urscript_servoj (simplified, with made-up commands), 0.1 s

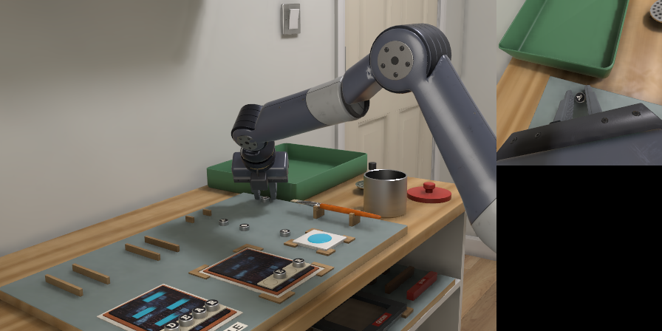R joints 28 42 66 -41 56 77, 538 -392 36, 4 -64 -77, -100 -7 1, 24. Torso joints 295. Camera 297 832 414, 21 -95 -25, -98 -21 -4
servoj([0.4906, 0.7298, 1.1585, -0.7152, 0.9760, 1.3362])
rq_move(199)
set_torso([0.295])

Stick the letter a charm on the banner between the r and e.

rq_move(220)
